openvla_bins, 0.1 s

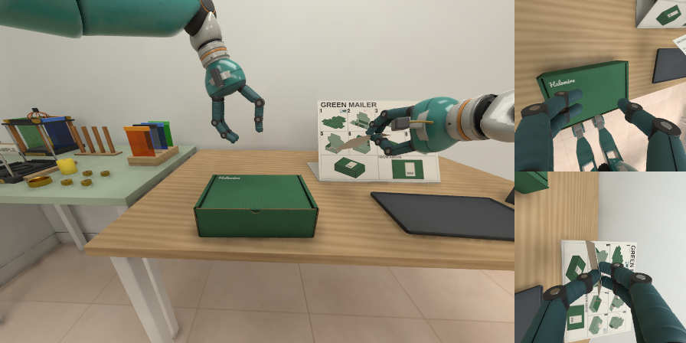R 278 -87 399, -17 -9 98, -6 -99 -10, 0, tips 0 -7 144, 12 5 147, -12 7 145. L -28 -96 405, 37 87 33, 91 -27 -32, 50, tips 0 34 145, 12 -33 147, -12 -33 146. Base. Head 0 24. Camera 1061, 0 -92 -40

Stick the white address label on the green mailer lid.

110 132 124 127 129 129 0 128 128 128 128 128 128 128 128 128 125 130 129 137 140 130 54 128 125 128 128 131 128 128 131 128 128 128 128 128 128
